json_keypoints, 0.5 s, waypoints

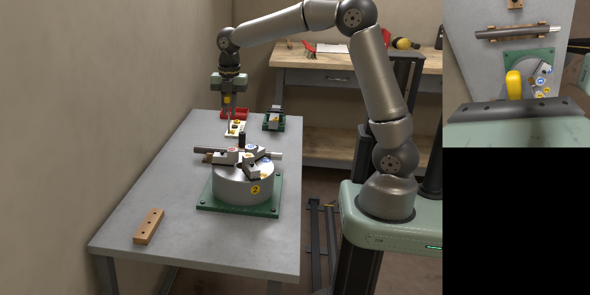R -112 -484 247, 0 0 -100, -2 100 0, 17. Base. Camera 1021 -273 677, -88 -18 -44, -20 98 0
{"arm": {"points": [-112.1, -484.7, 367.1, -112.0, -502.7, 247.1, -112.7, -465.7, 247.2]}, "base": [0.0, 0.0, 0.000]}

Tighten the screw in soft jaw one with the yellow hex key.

{"arm": {"points": [-28.1, -489.0, 361.1, -28.2, -498.5, 241.0, -28.7, -478.5, 241.1]}, "base": [-0.1, 0.0, 0.000]}
